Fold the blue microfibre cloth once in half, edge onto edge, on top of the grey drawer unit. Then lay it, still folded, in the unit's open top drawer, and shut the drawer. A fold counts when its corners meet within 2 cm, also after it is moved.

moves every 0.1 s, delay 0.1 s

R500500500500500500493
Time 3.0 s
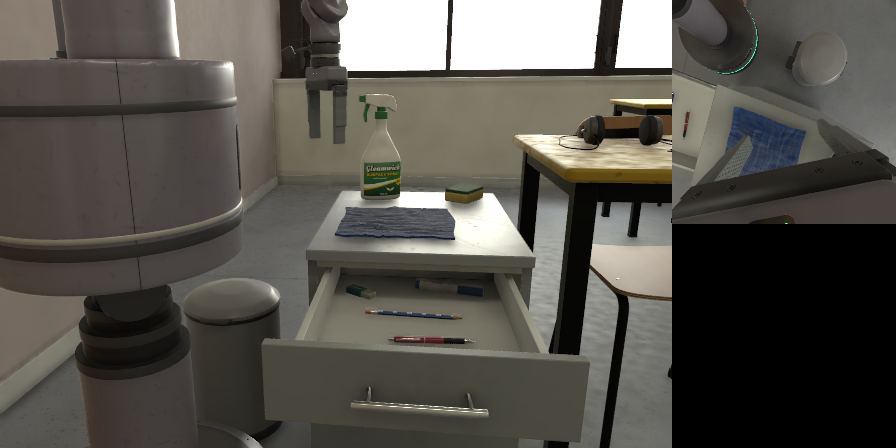C515 R494535554500600500454500589110e466410506

R502503503500499499500
R504509507501498498475
R509519513502496497500
R514528520503494496460
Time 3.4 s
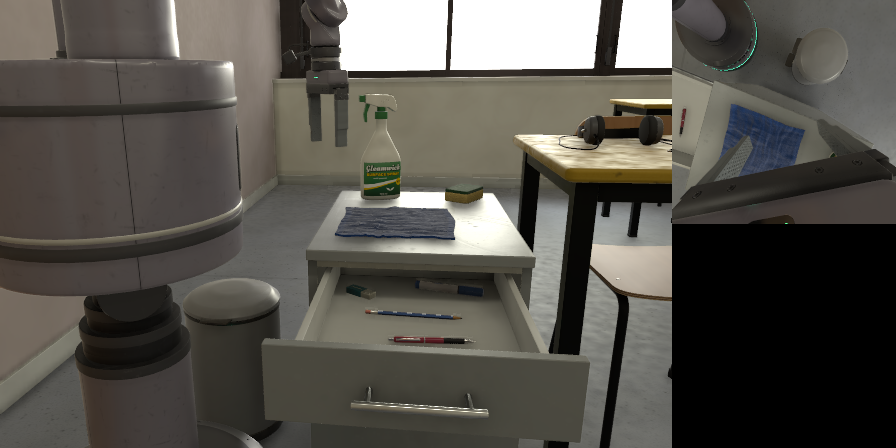C515 R496539557503600501451500587094e467414508

R517534526504493494471
R518537529505492493474
R517537528506491493500
R517536527506492493493
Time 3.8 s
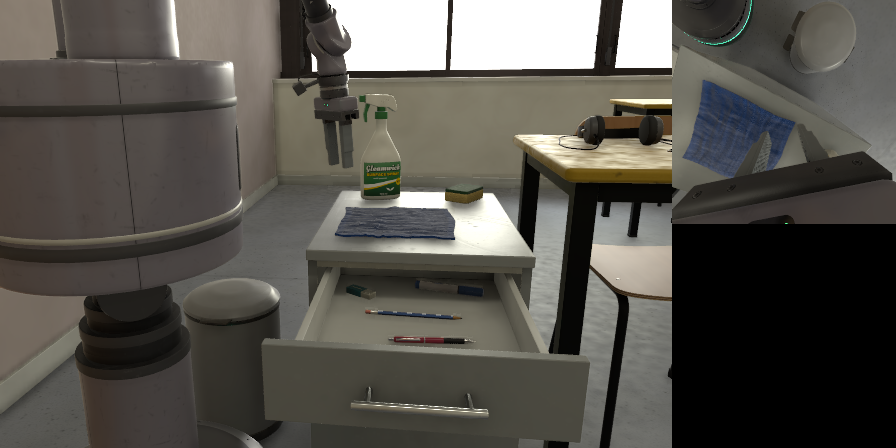C515 R503555568510599507441500581046e470430515

R514529523505494494500
R510520517504495496500
R506511509
hold
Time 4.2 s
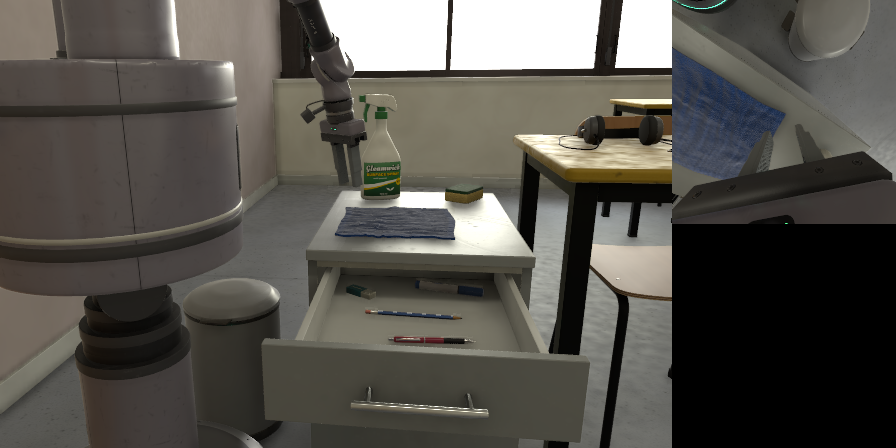C515 R508564576515598513436500577039e471441517

R500501501501500499500
hold
hold
R500501500
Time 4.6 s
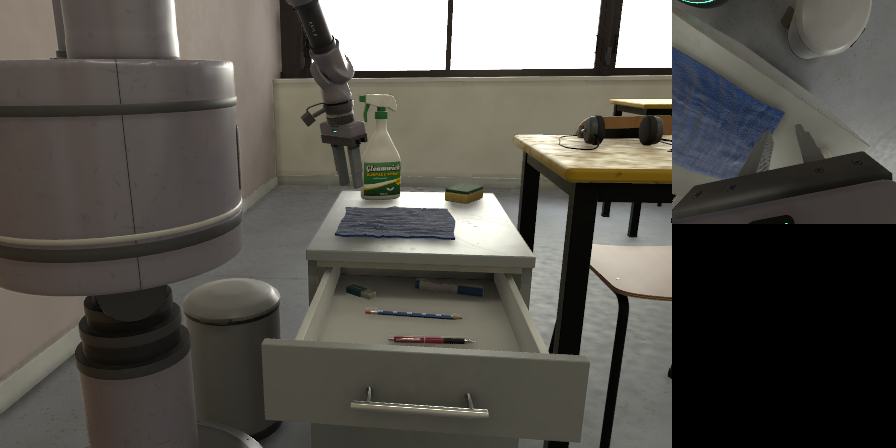C515 R508565576516598514436500577039e471441517

R499507499
R497515498
R495522498
R495526497
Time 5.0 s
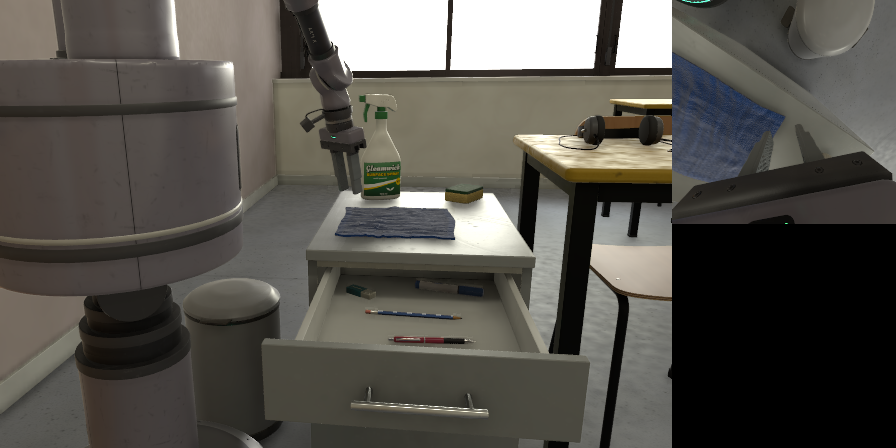C515 R507569575516598513436500577039e471444518

R497522498
R498517499
R499511500
R500507500
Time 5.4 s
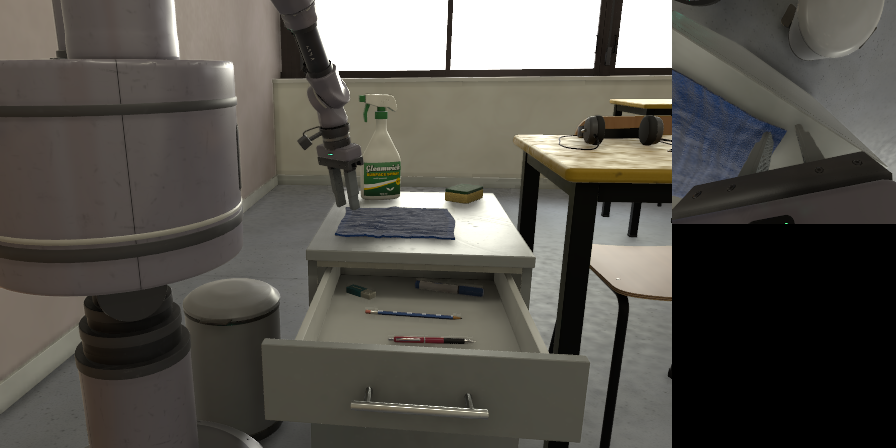C515 R506578575516598513436500577039e470452519

R500504500
R500504500
hold
hold
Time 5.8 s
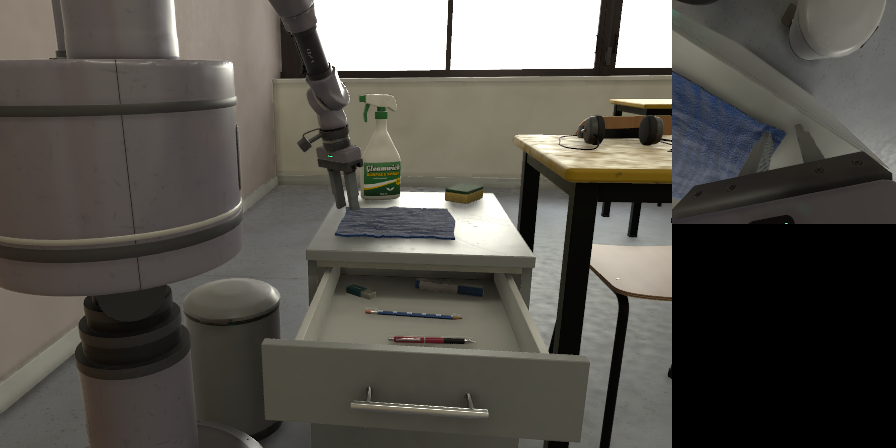C515 R506579575516598513436500577039e470453519

R500503500500500500497
R500502500
R501502498
R503502497501500501497
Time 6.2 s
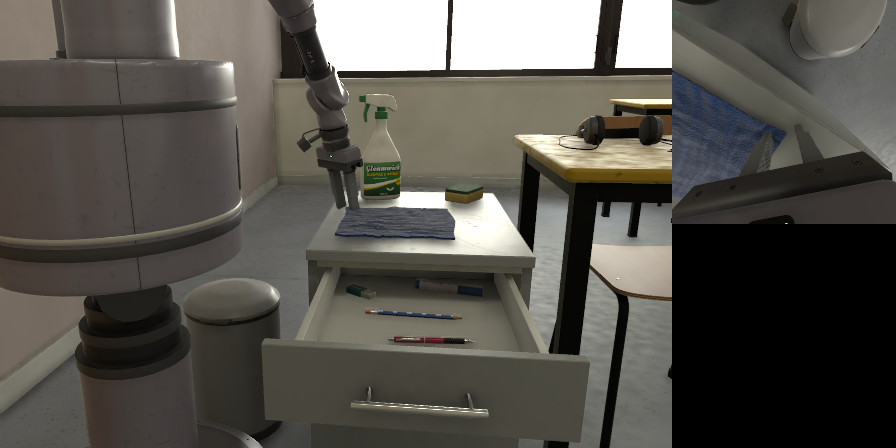C515 R506579574516598513436501577036e470452519

R504502496500500501497
R504502495500500500497
R504502494500500500497
R504502494500500500497
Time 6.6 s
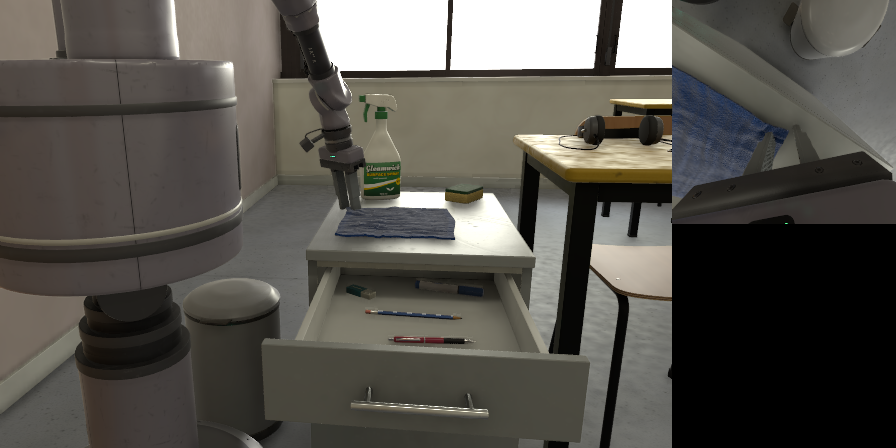C515 R507579573516598513436500577030e471452518

R503502496500500500497
R501502498500500500497
R500502500500500500497
R500502500500500500497
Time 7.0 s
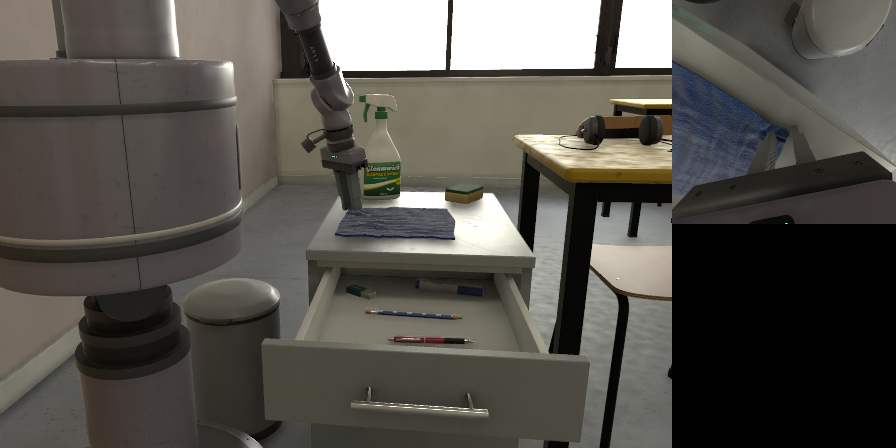C515 R508579572516598513436500577023e472451518

R500502500500500501497
R500502500500500501497
R500502500500500500497
R499502500500500500497
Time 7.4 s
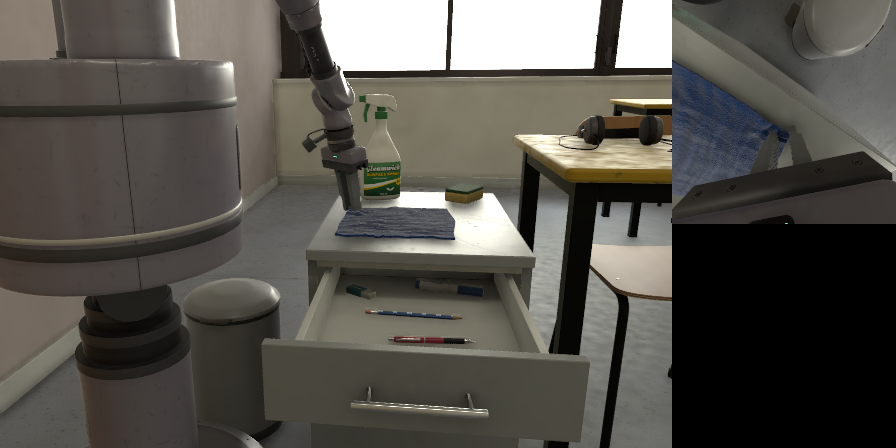C515 R509579572516598513436500577018e472452517

R499502500500500500497
R500502500501500500497
R500502500501500500497
R500502500500500501497
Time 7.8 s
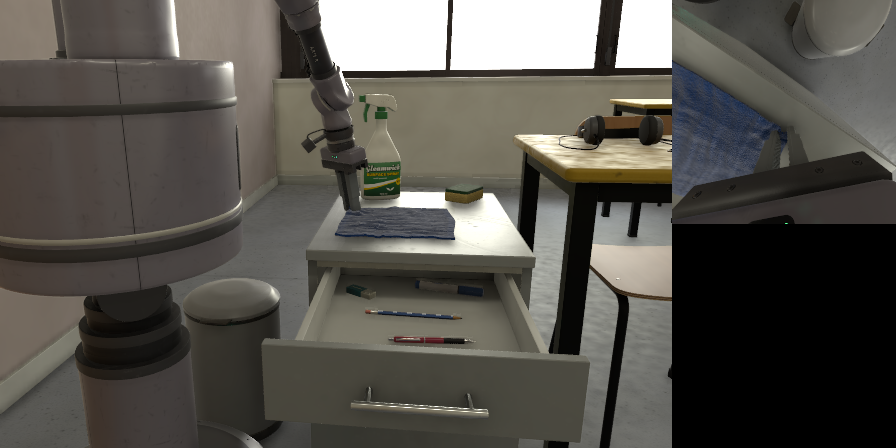C515 R509579572516598514436500577012e472451517

R499502500500500501497
R499502500500500500500
R500502500500500500497
hold
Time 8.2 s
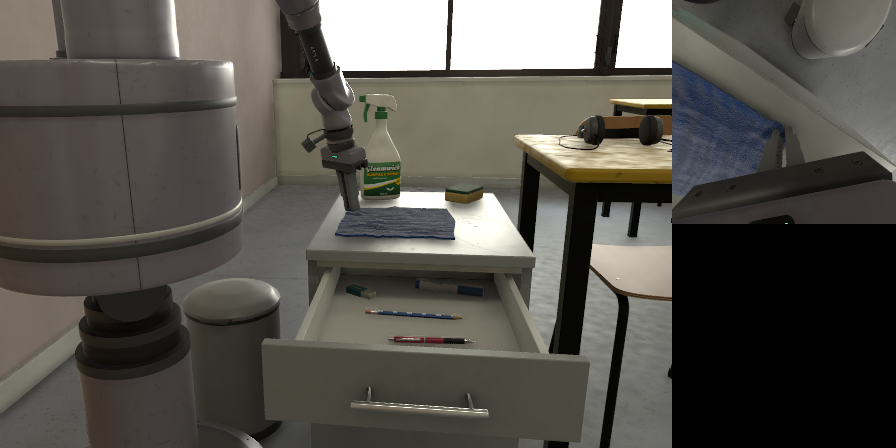C515 R508579572516598513436500576004e472451517

hold
hold
hold
R500492499
R501481497500501500500
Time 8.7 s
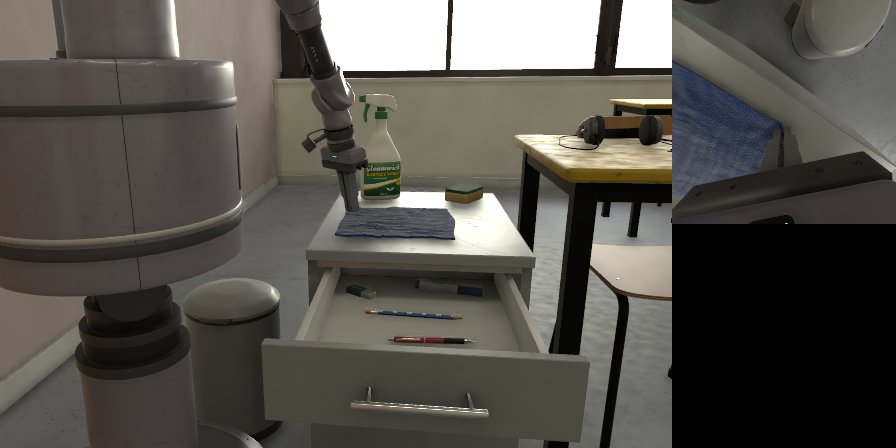C515 R508578572516598513436500576004e472451517

R507472490500504500500
R513467480499507501500
R517469472499512503500
R520474467498518503500
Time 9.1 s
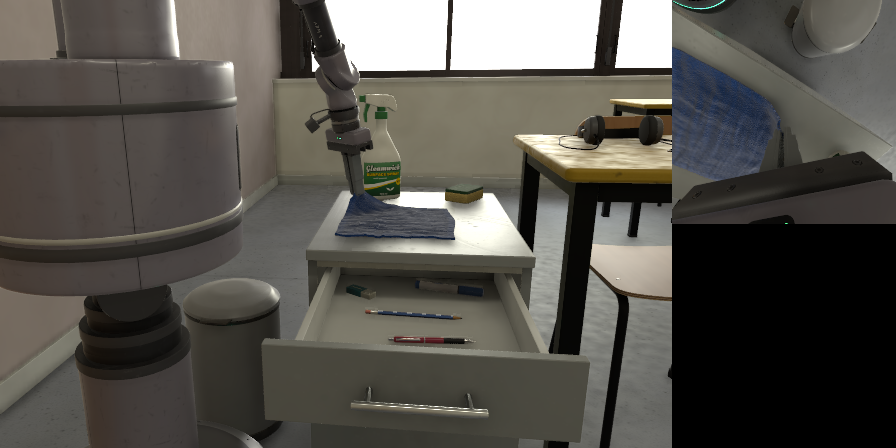C515 R513564564516598512444499583004e475436513

R522479464498522503500
R522484462497525504500
R521490462497527505500
R519495464497529505500
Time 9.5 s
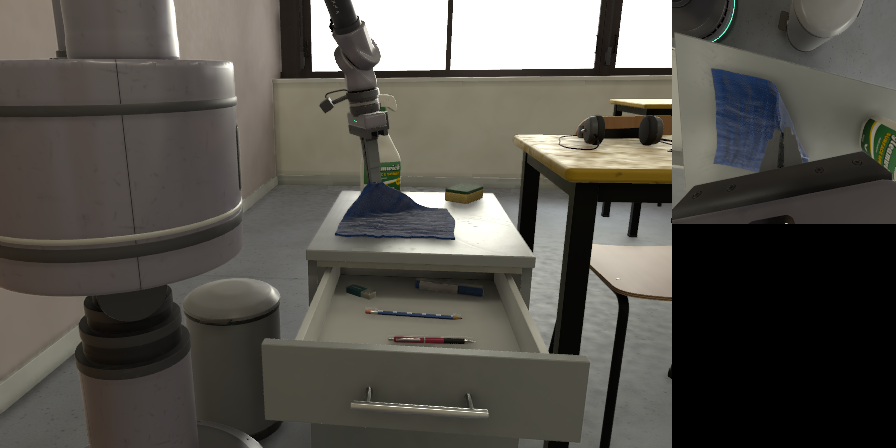C515 R522557548513599504477499597004e482428506

R511497466497530505500
R502496467497530504500
R488493470497529504500
R477492473497528505500
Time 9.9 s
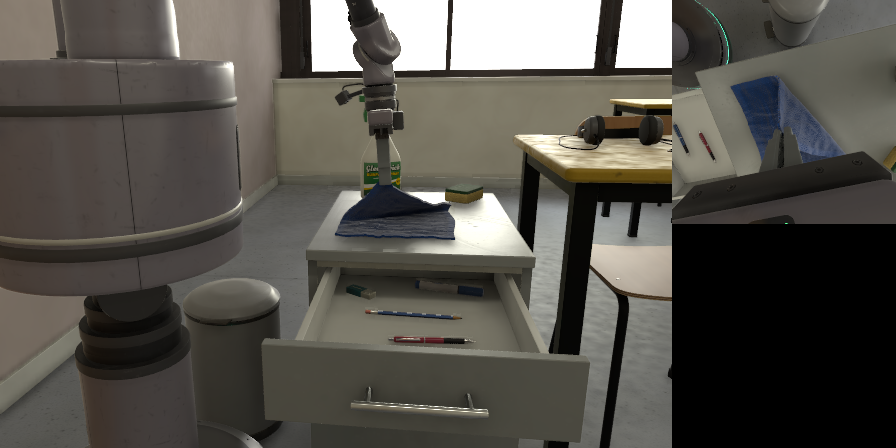C515 R523555534506600497522502598004e486424501

R477493479497523504500
R483495485498516503500
R491497492499509502500
R497499497
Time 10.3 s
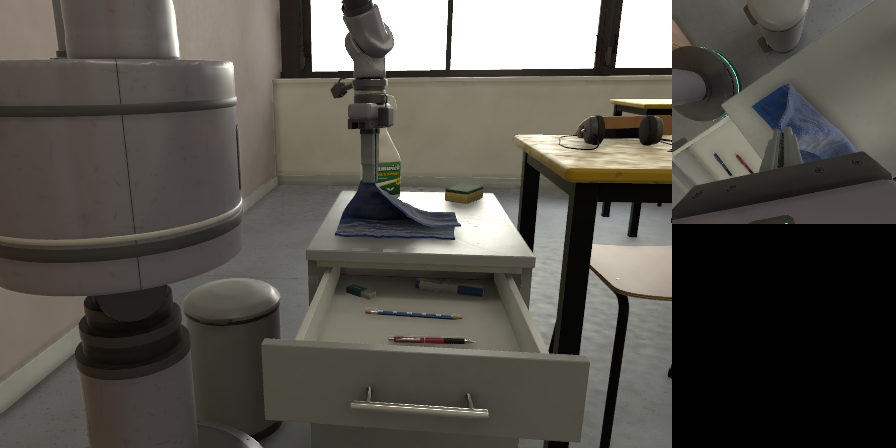C515 R516553527500600494546506589004e484419499

hold
hold
hold
hold
hold
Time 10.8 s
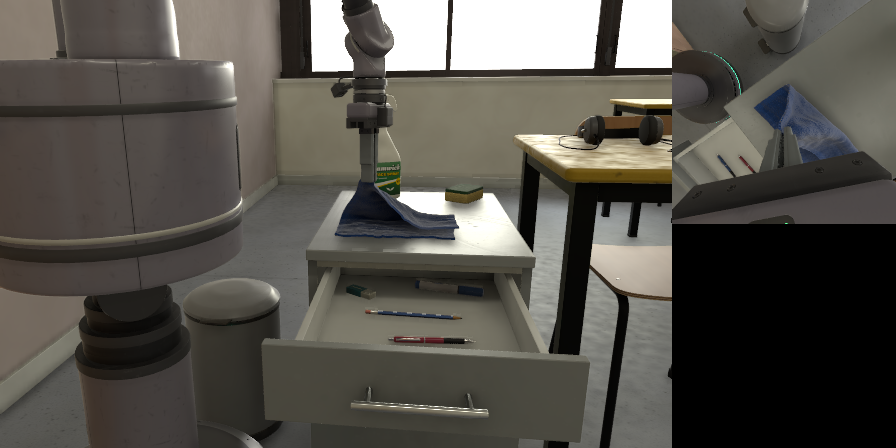C515 R516553527500600493546506588004e485419499

R495499494499505501500
R489499488499511502500
R483502482499517503500
R481506479498520503500
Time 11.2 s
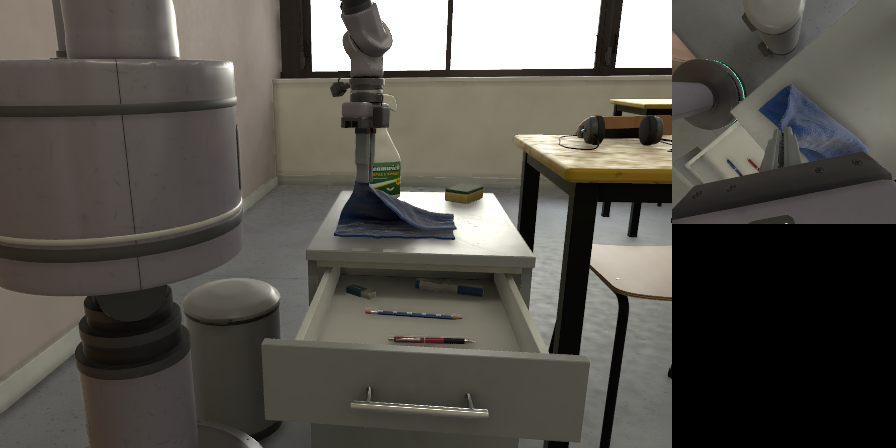C515 R512553523497600493556508583004e484418498

R485510482498517503500
R490512488499512502500
R495508494
hold
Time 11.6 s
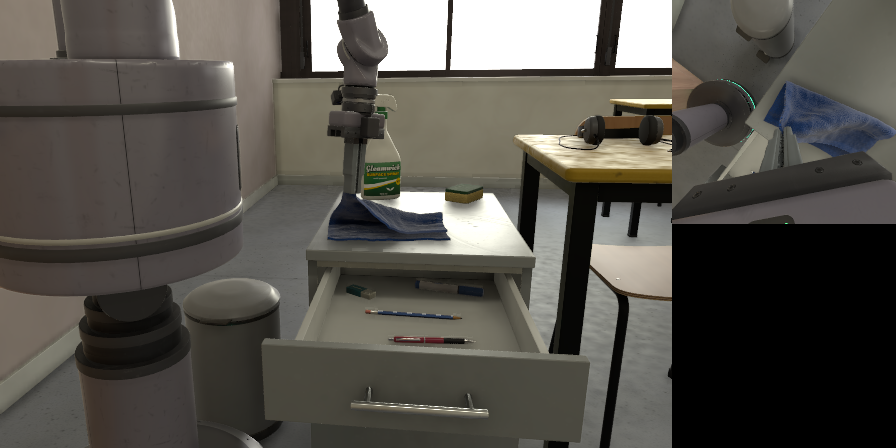C515 R507557516492599492572511568004e486418497

hold
hold
R503495500500501500500
R507489499
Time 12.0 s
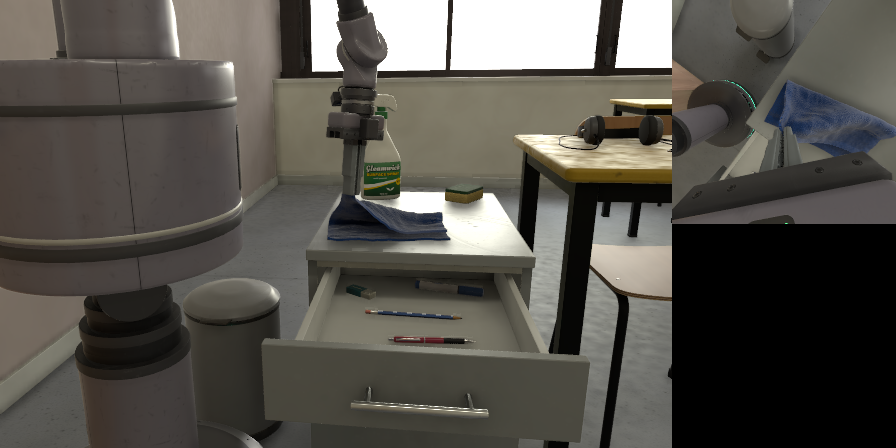C515 R507557516492599492572511568004e486418497

R512483497500501501500
R515479497499501501500
R516477497499501500500
R516476497500502500500
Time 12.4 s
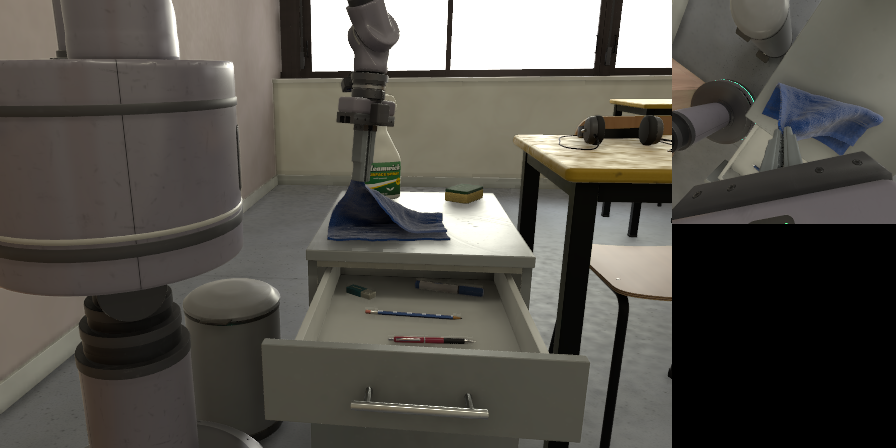C515 R513548515491599492574512567004e486413492

R516476496
R516477497499501500500
R513482498499501500500
R509487498
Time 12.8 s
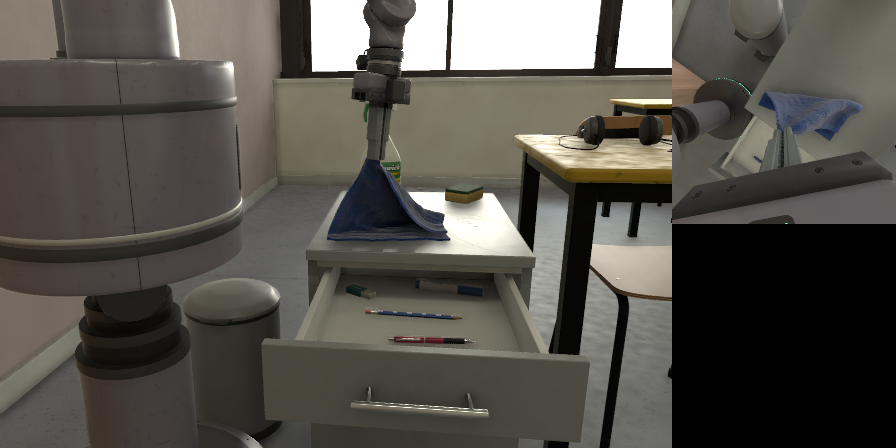C515 R519538514491599492575512565004e486408488

R505493499500501500500
hold
hold
hold
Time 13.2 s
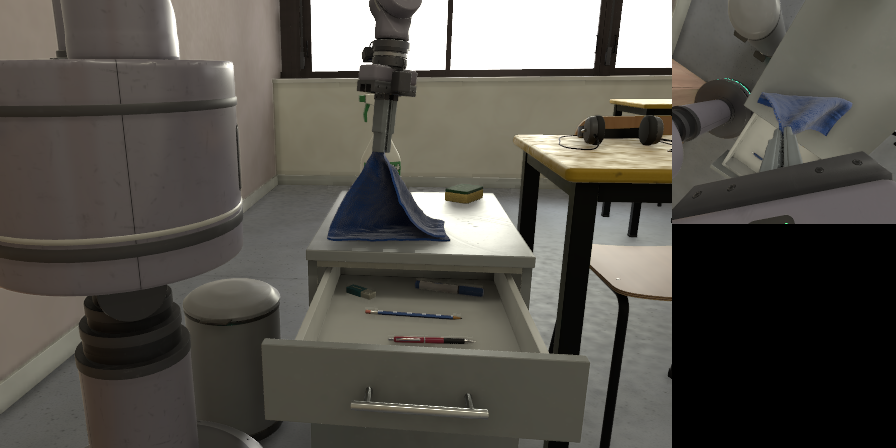C515 R521536513491599492575512565004e487407487

hold
hold
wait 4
R496507498
R492515496
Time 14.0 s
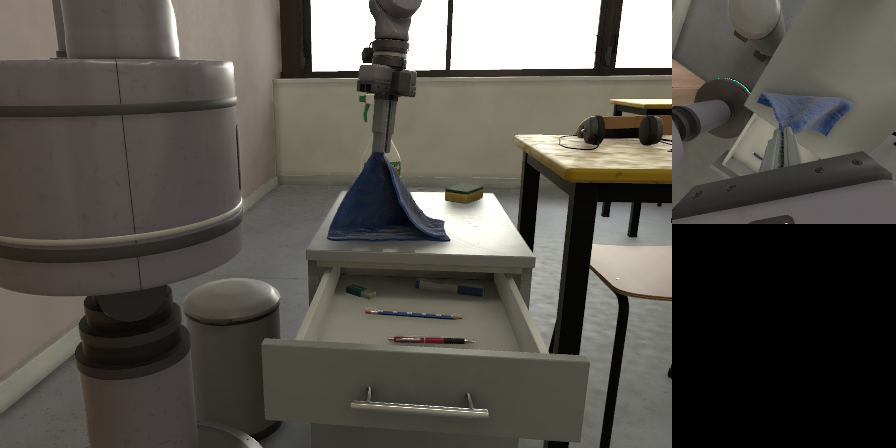C515 R520537513491599492575512565004e487408487

R487524493
R483530491
R482532493
R481532496
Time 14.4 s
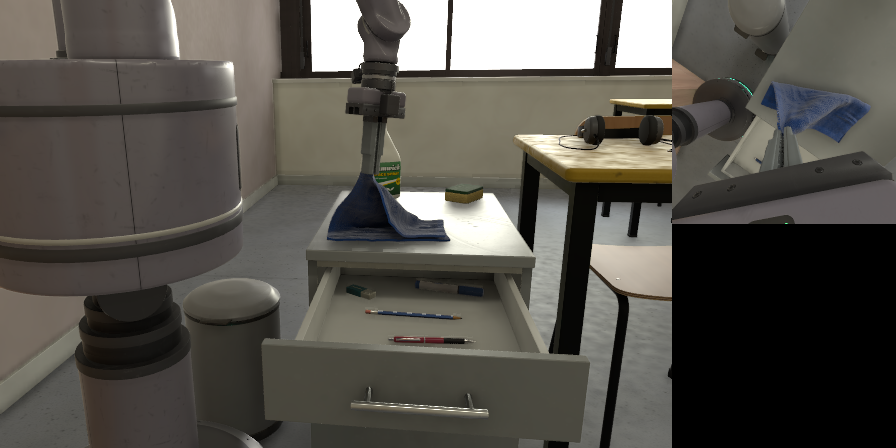C515 R513550510491599492575512564004e488413490

R480532498
R480532499
R481532499
R482530499
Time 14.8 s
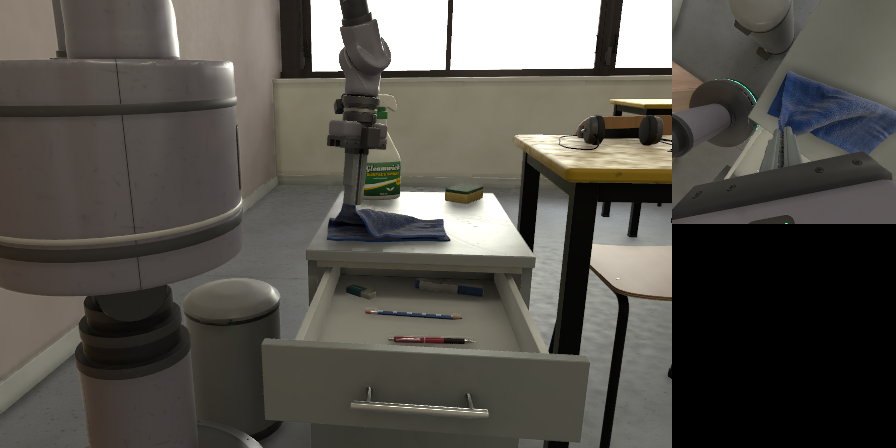C515 R505564509491599492575512564004e489422496

R484528499
R486525499
R490519500
R494512500
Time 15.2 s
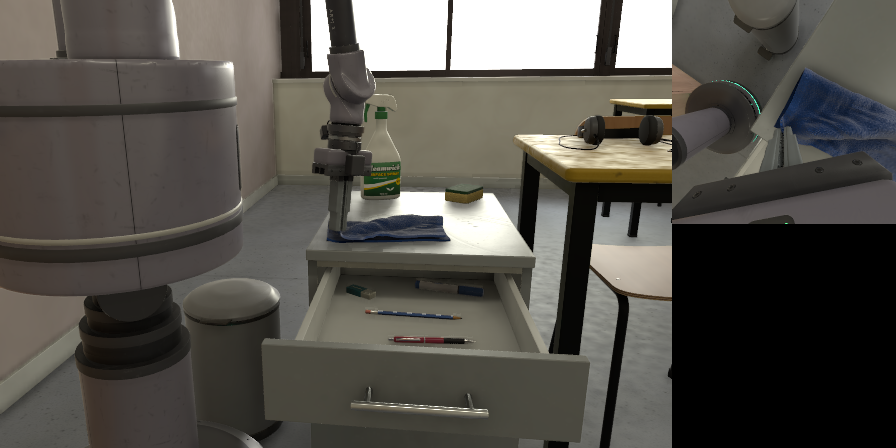C515 R499575509491599492575512565004e489430500

hold
R499501499
R500500500
hold
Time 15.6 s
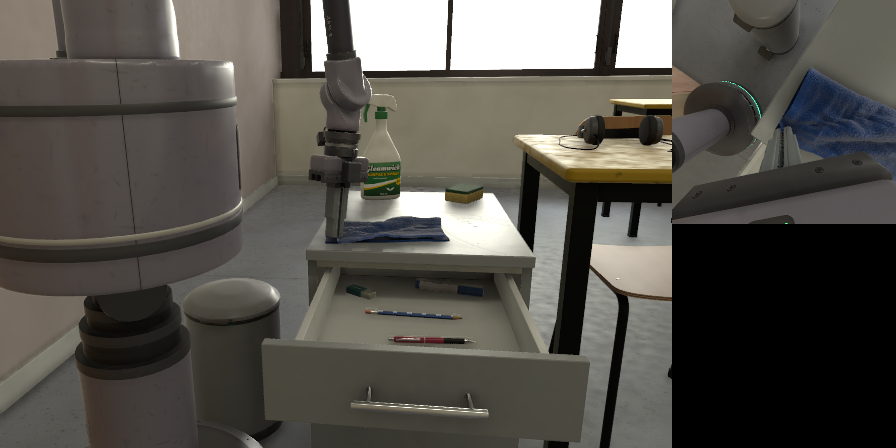C515 R498576509491599492575512565004e489431500

R500500500500500500526
hold
hold
hold
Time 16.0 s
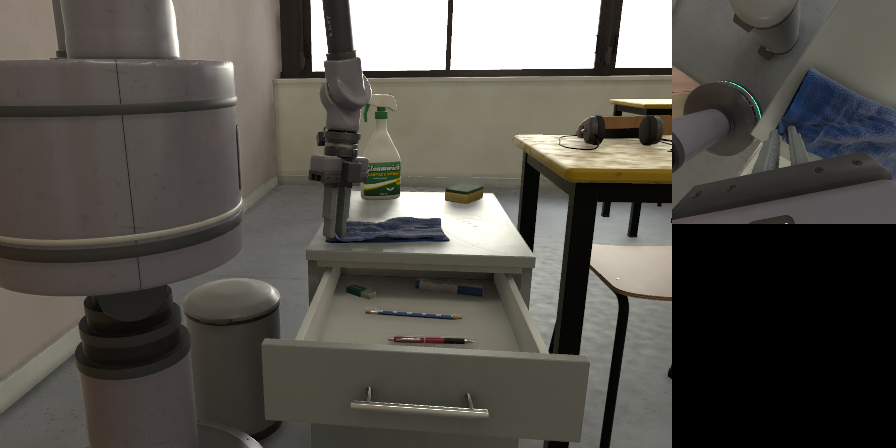C515 R498576509491599492575512565030e489432500

hold
hold
R500495500
R501489501500501500500
R502484503500505500500
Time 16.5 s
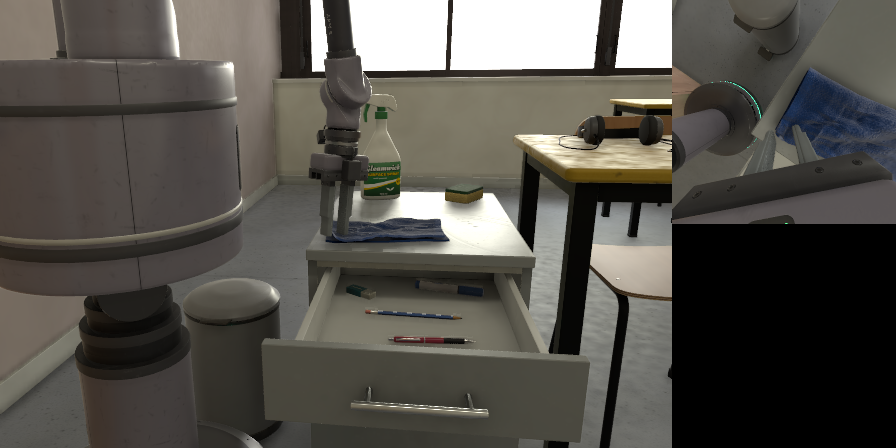C515 R498574509491599492576512564030e489429500

R504482506500510499504
R506487510501516497500
R509493513501522496507
R510496515501525496500
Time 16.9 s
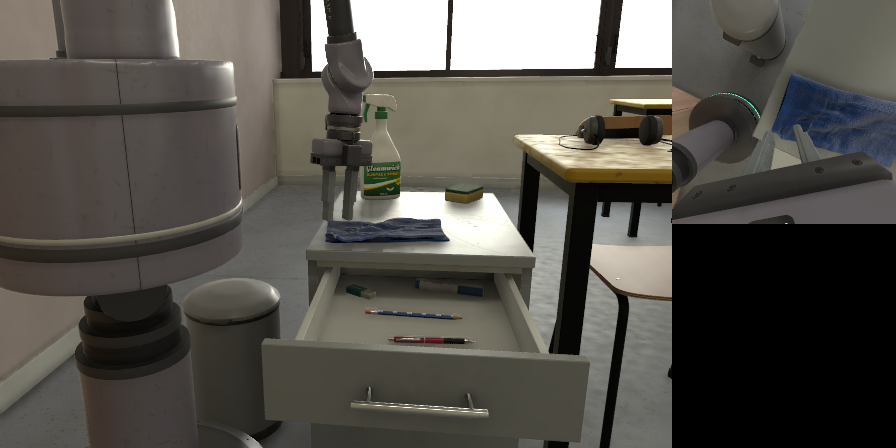C515 R500569512493600495587509549037e488425499

R511497516502526496500
R510497515502525496500
R509497514502523496503
R507498511501517497500
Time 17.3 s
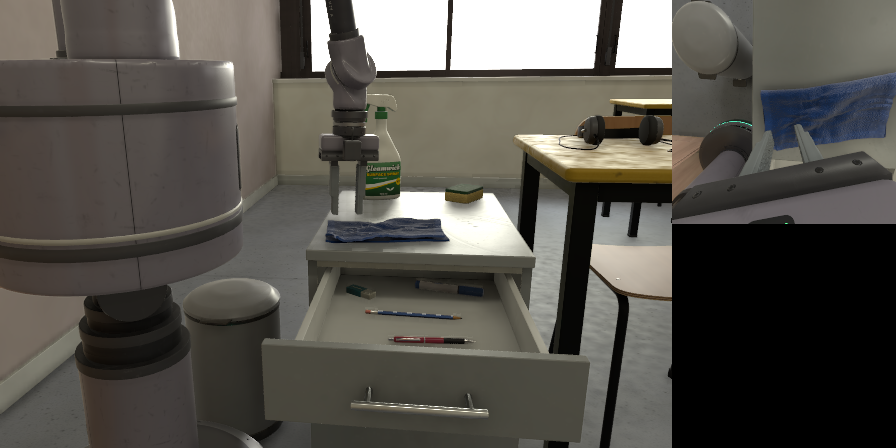C515 R505567520498600499600502508040e486424500

R505499507501511498500
hold
hold
R500500500500500500500
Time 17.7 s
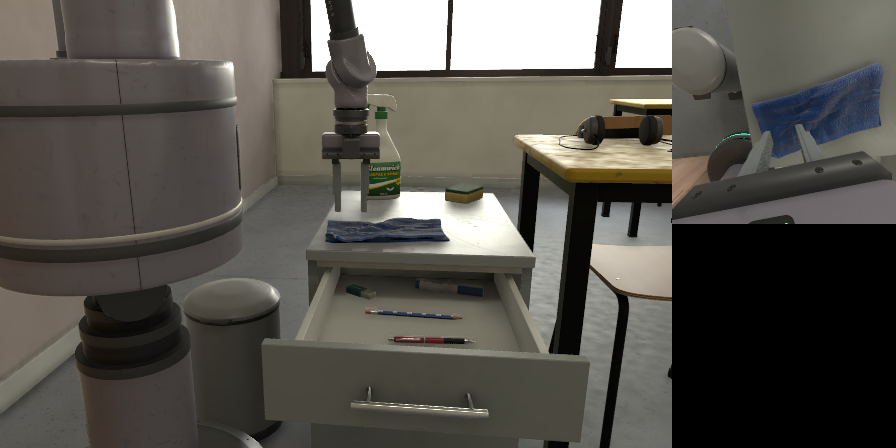C515 R506567521500600500600500498040e486424500

hold
R500501500
R498506499500498500500
R496511499500497500500
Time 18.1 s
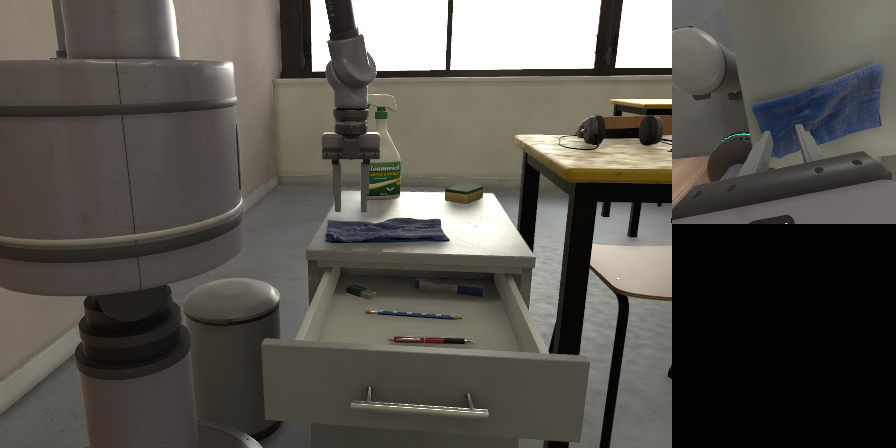C515 R506568521500600500600500499040e486425501

R494517498500495500500
R493521498500494500500
R495520498500496500500
R498515499500498499496
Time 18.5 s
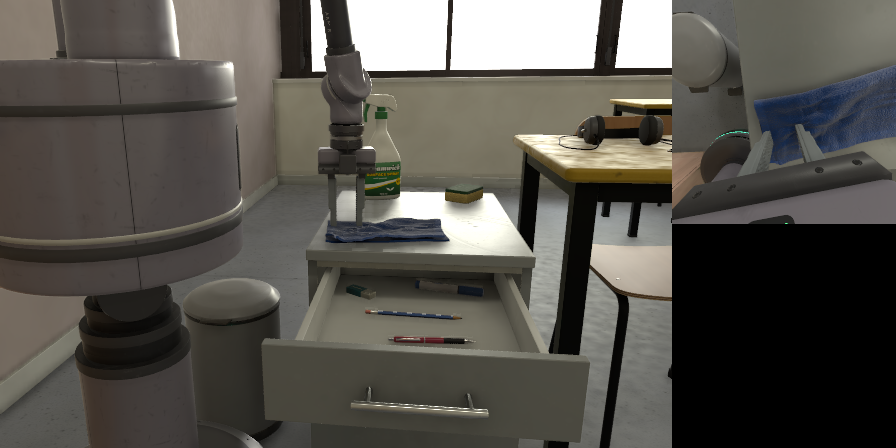C515 R504576521499600500600501506040e487432503

R499510500
R500507500
R502504500
R504503500500500500496
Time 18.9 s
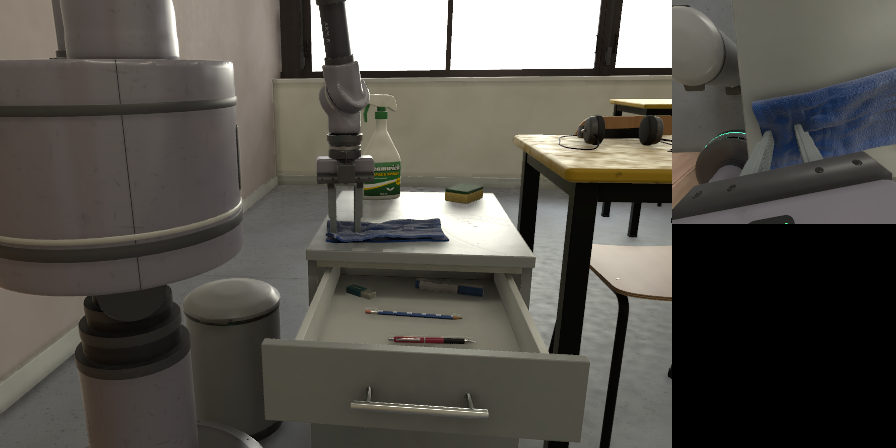C515 R504578521500600500600500507036e487434503

R506503501
R507503501500500500496
R508503501
R507503500500500500496
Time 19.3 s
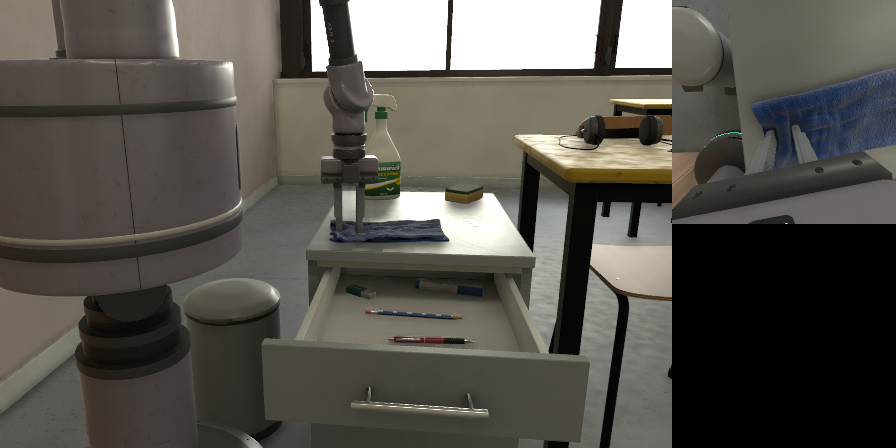C515 R506578521500600500600500507029e488435503

R505503500
R503503500500500500496
hold
R500503500500500500496
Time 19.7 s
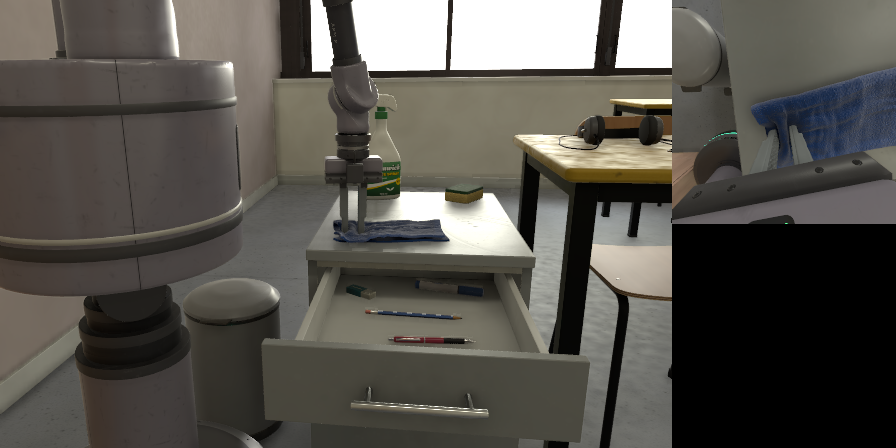C515 R508578521500600500600500507021e489435502

hold
R500503499500500500496
hold
R500503500500500500496
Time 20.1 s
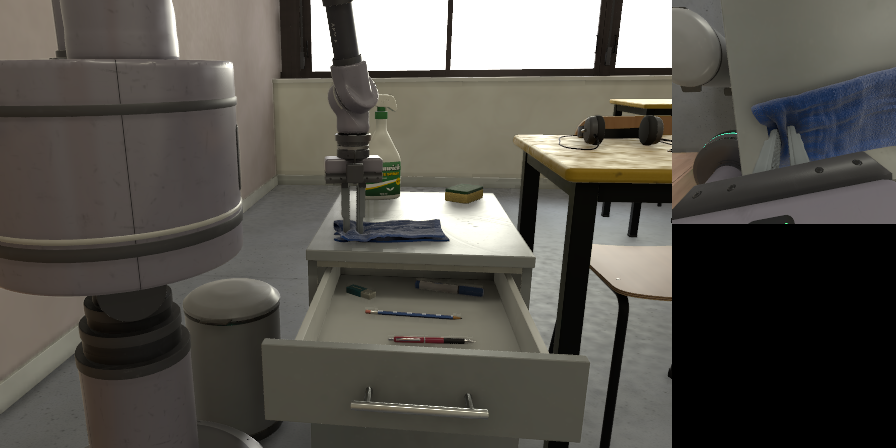C515 R508578521500600500600500507015e489435502

hold
R500503500500500500497
hold
R500503500500500500497
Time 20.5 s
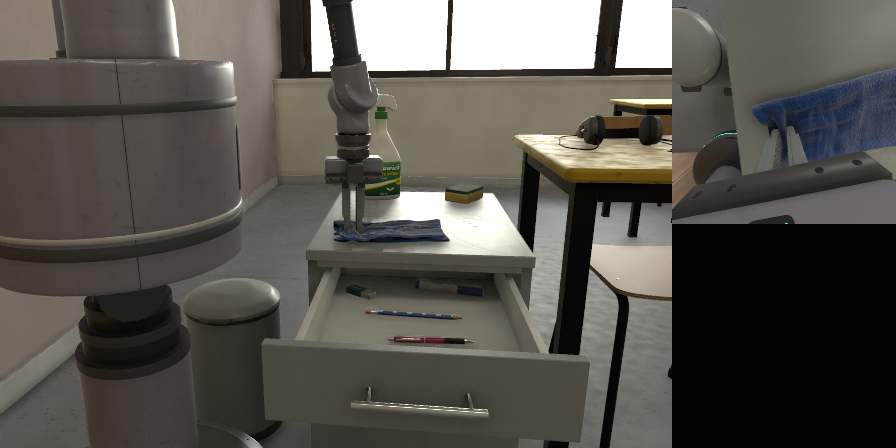C515 R508578521500600500600500507011e489435502

hold
hold
R501497500
R502490500
R503479500500500500497
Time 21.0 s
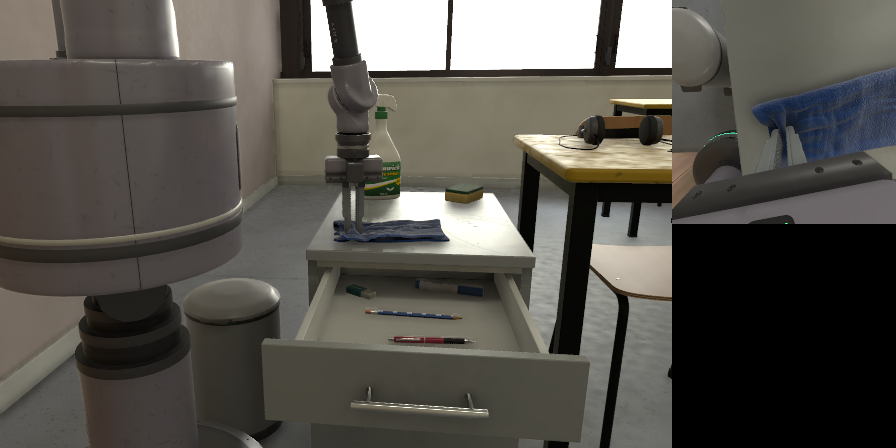C515 R508578521500600500600500507011e489434502

R505469500
R508462500
R510460499
R515459498
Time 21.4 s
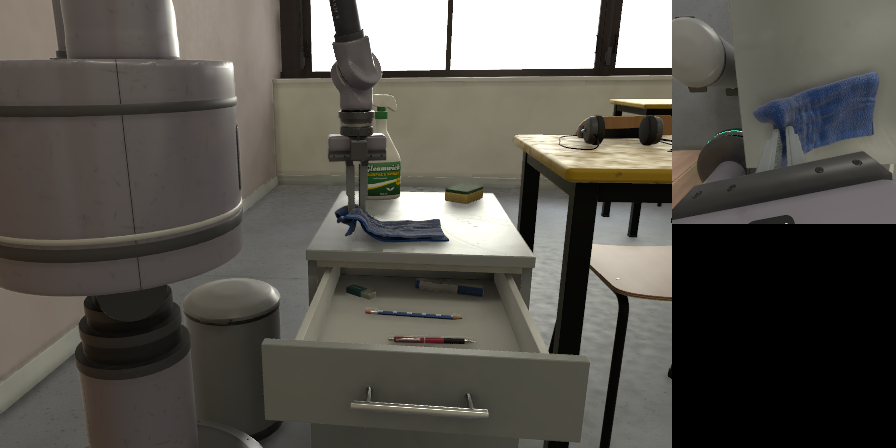C515 R511563521500600500600500507010e487420497

R519458496499501501500
R522458494
R524459493500501501500
R527461490500502502500
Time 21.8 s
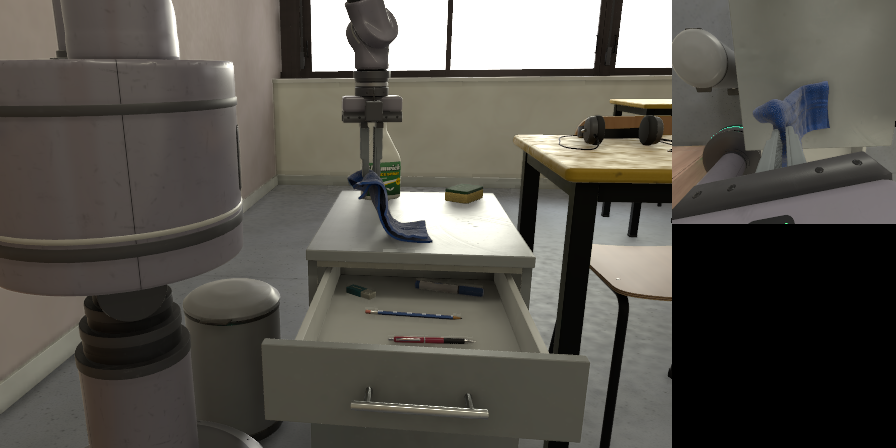C515 R519545519500600500600500507010e486409489

R529464486499502502500
R529467484499502502500
R526470485500502502500
R520477489500502501500
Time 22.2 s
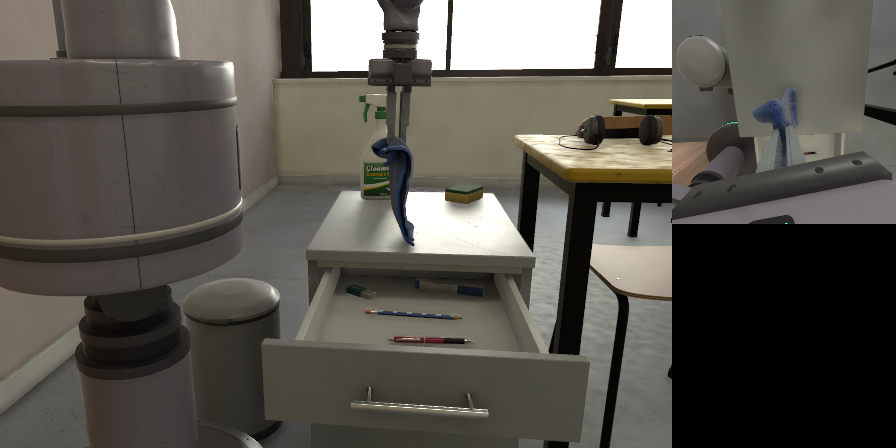C515 R531529513497600501600503504010e488403480

R513486493499501501500
R507493497
hold
hold
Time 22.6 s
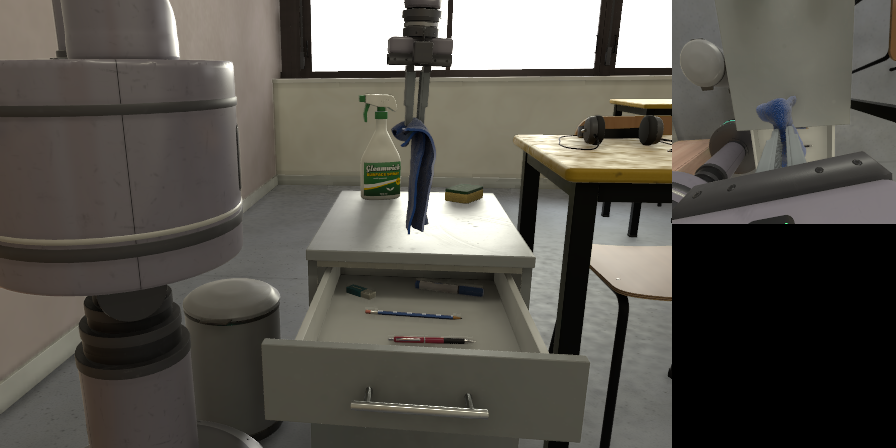C515 R536524510495600500600505502010e488403479

hold
hold
hold
hold
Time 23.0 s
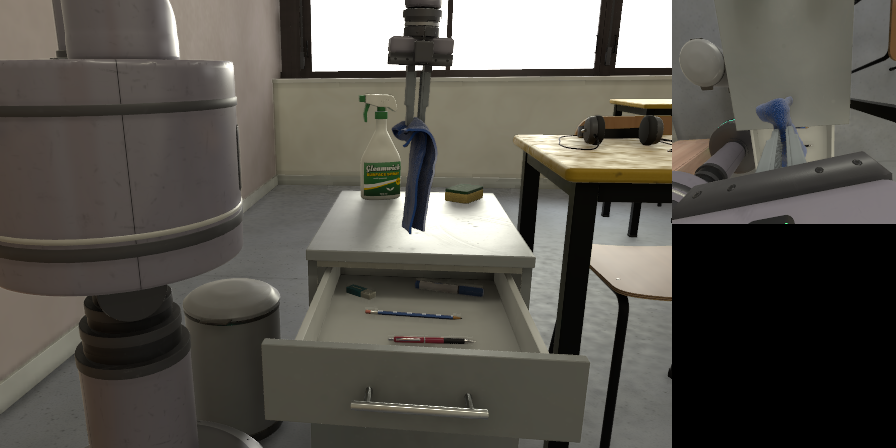C515 R536524510495600500600505502010e488403479

hold
hold
hold
hold
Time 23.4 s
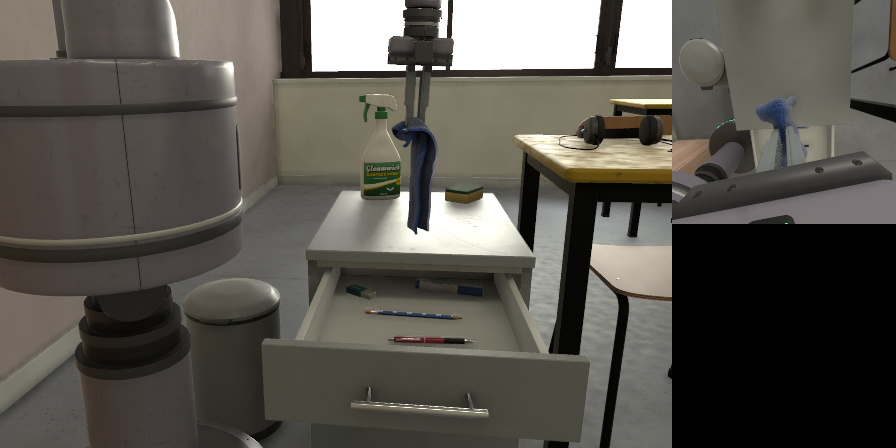C515 R536524510495600500600505502010e488403479

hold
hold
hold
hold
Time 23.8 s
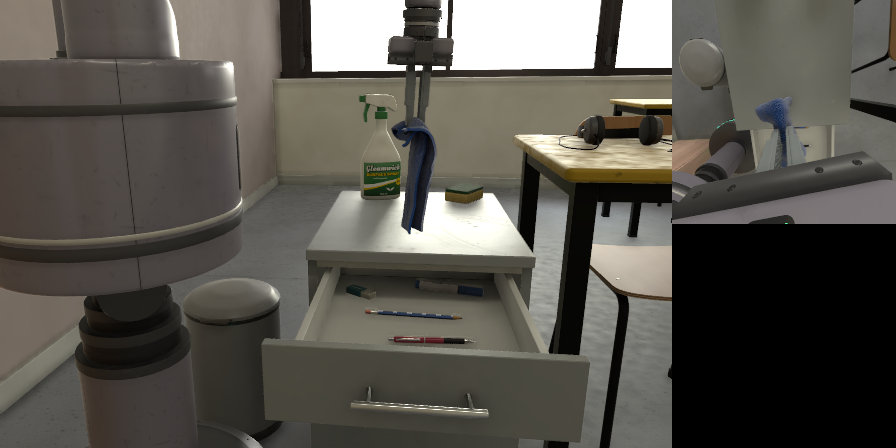C515 R536524510495600500600505502010e488403479

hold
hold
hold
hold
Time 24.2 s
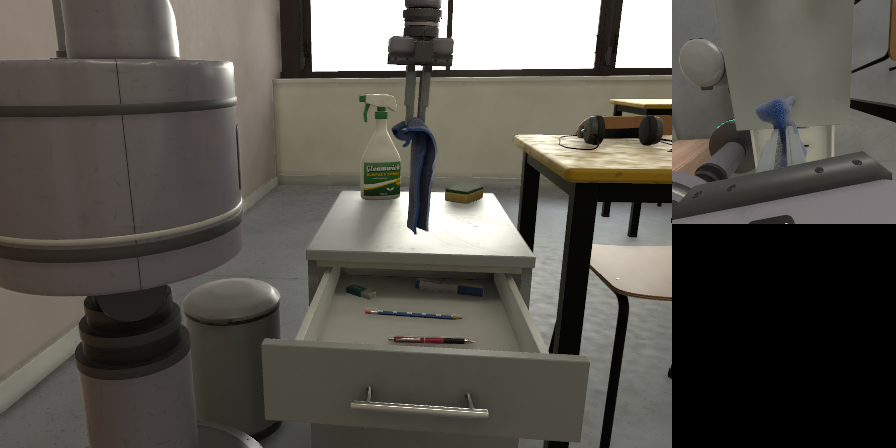C515 R536524510495600500600505502010e488403479

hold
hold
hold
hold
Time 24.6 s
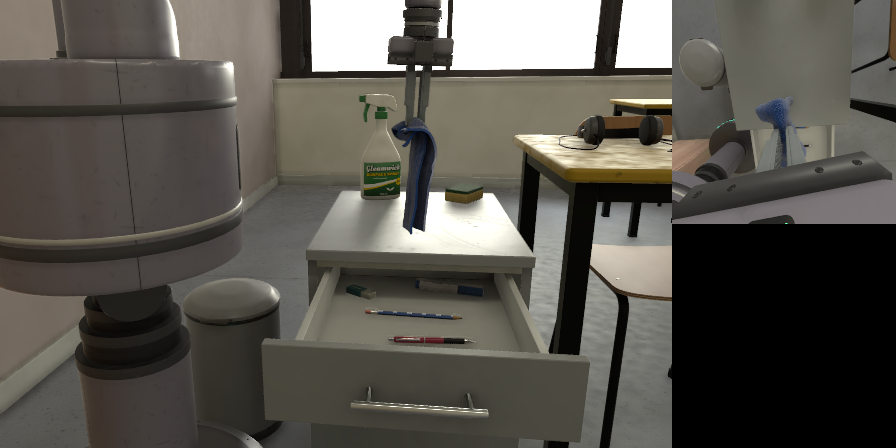C515 R536524510495600500600505502010e488403479

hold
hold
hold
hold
